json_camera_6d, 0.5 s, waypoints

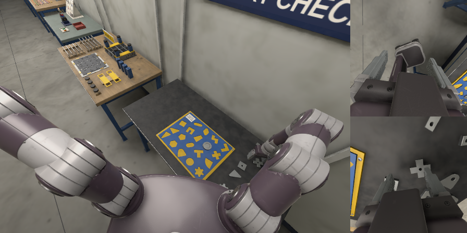R 487 251 832, -1 59 81, 98 17 -11, 72. L -427 237 671, 0 60 80, 65 -61 46, 94. Base. Camera 874, 0 -60 -80
{"right": {"position": [0.487, 0.251, 0.832], "rotation": [0.199, -0.791, 0.579, 0.980, 0.165, -0.112], "gripper": 0.072}, "left": {"position": [-0.427, 0.237, 0.671], "rotation": [-0.763, -0.519, 0.386, 0.646, -0.610, 0.458], "gripper": 0.094}, "base": [0.000, 0.000, 0.000]}

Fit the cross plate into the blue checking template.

{"right": {"position": [0.519, 0.263, 0.828], "rotation": [0.195, -0.791, 0.580, 0.981, 0.154, -0.119], "gripper": 0.072}, "left": {"position": [-0.427, 0.237, 0.670], "rotation": [-0.763, -0.519, 0.386, 0.646, -0.610, 0.458], "gripper": 0.094}, "base": [0.000, 0.000, 0.000]}
